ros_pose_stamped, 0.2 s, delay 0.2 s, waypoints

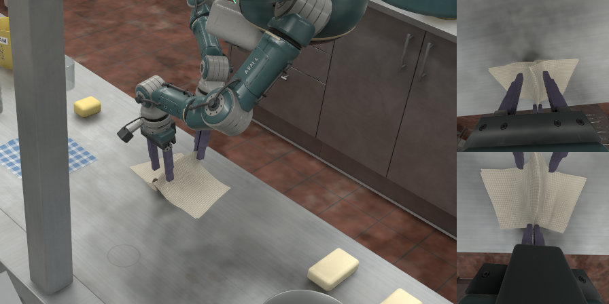R 186 12 65, 9 8 -99, 66 -75 0, 3. L 270 92 64, -13 -11 -98, 67 -74 0, 42. Camera 226 1473 1077, -6 -82 -56, -100 1 9
right_pose: {position: {x: 0.1861, y: 0.0120, z: 0.0651}, orientation: {x: -0.933, y: -0.355, z: -0.056, w: 0.021}}
right_gripper: {position: 0.0030}
left_pose: {position: {x: 0.2702, y: 0.0924, z: 0.0645}, orientation: {x: 0.930, y: 0.356, z: -0.081, w: 0.030}}
left_gripper: {position: 0.0425}

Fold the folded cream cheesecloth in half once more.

right_pose: {position: {x: 0.1861, y: 0.0120, z: 0.0650}, orientation: {x: -0.933, y: -0.355, z: -0.056, w: 0.021}}
right_gripper: {position: 0.0043}
left_pose: {position: {x: 0.2663, y: 0.0878, z: 0.0520}, orientation: {x: 0.930, y: 0.356, z: -0.080, w: 0.028}}
left_gripper: {position: 0.0305}
